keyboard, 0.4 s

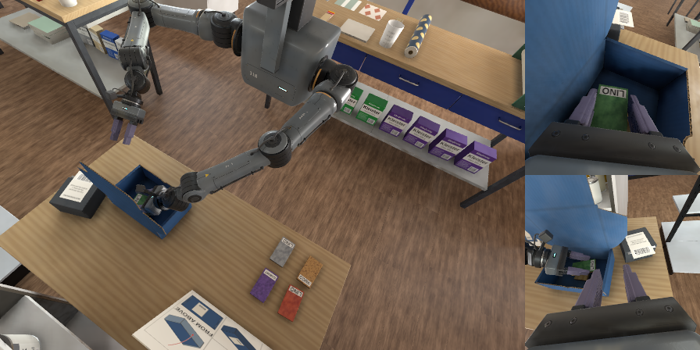R -417 744 591, -25 58 -78, -95 0 30, 38. L -347 897 429, -75 62 24, 30 0 95, 55. Base. Camera 944, 10 84 54, 99 -12 0

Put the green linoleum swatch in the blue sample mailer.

L> f9 z15
